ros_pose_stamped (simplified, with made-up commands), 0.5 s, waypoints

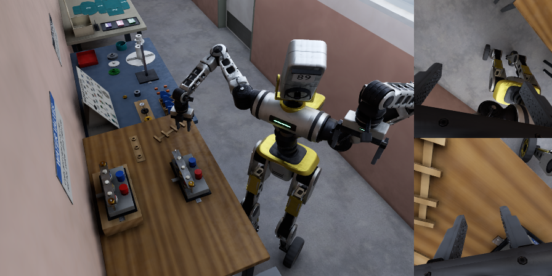R 153 -508 963, 0 0 -100, -35 94 0, 47. L 273 296 1380, 0 0 -100, 0 -100 0, 110. Base. Camera 1062 353 2097, -56 -44 -70, -59 80 -3
right_pose: {position: {x: 0.1531, y: -0.5082, z: 0.9632}, orientation: {x: -0.177, y: 0.984, z: 0.001, w: 0.003}}
right_gripper: {position: 0.0473}
left_pose: {position: {x: 0.2734, y: 0.2965, z: 1.3801}, orientation: {x: 1.000, y: 0.001, z: 0.000, w: 0.001}}
left_gripper: {position: 0.1100}
base: {forward: 0.0000, left: 0.0000, turn_left: 0.000}

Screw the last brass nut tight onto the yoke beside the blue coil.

right_pose: {position: {x: 0.0662, y: -0.5937, z: 0.9330}, orientation: {x: -0.486, y: 0.874, z: 0.000, w: 0.001}}
left_pose: {position: {x: 0.2742, y: 0.2955, z: 1.3802}, orientation: {x: 1.000, y: 0.000, z: 0.000, w: 0.000}}
base: {forward: -0.0001, left: 0.0000, turn_left: -0.001}
